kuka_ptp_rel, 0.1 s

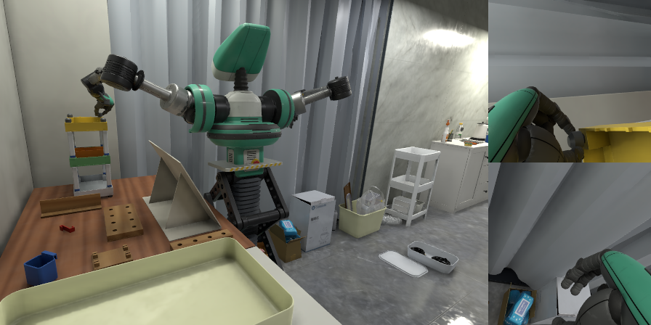R joints 65 137 -61 128 -85 47 -153, 303 -524 296, 1 0 -100, 91 -41 1, 36, tips 15 21 124, 24 73 126, 6 73 126, -10 40 66, -21 39 60. L joints 37 118 -37 99 -33 37 81, 476 533 358, 59 35 -73, -53 85 -2, 7, tips 15 -32 124, 15 -63 125, 7 -45 62, -10 -43 56, -22 -42 51. Torso joints 273. Base. Camera -1011 601 479, 83 -50 -25, -51 -86 4

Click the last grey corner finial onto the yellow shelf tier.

R: GRIP(35.9)
L: PTP_REL {A1 0.03, A2 -0.01, A3 -0.13, A4 0.13, A5 -0.01, A6 -0.17, A7 -0.03}
L: GRIP(0.0)
L: SET_thumb({thumb_x -2.9, thumb_y 16.8, thumb_z 8.0})
L: SET_index({index_x -3.0, index_y -15.8, index_z 7.9})
L: SET_ring({ring_x 1.0, ring_y 0.0, ring_z -0.9})
